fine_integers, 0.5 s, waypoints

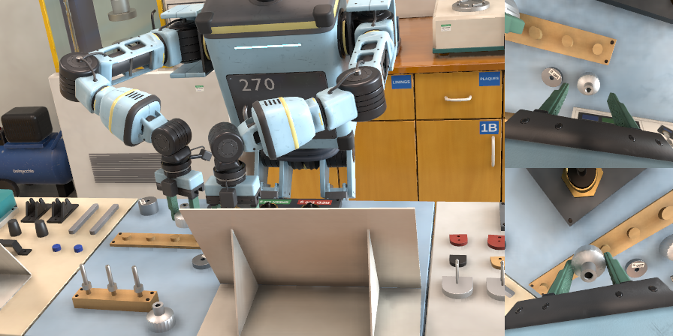R 443 -166 62, 0 -1 -100, 36 93 -1, 55. L 531 -5 85, 0 0 -100, -1 100 0, 73. Base. Camera 1873 500 862, -87 -29 -41, -27 96 -12
44304,-16575,6164,-5723,-30883,83,5533,53119,-451,8516,227,-31368,71,7257,0,0,0

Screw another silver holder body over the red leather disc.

34324,-10945,7025,-5425,-30965,64,4493,54003,-483,8616,223,-31449,79,7257,2,5,0
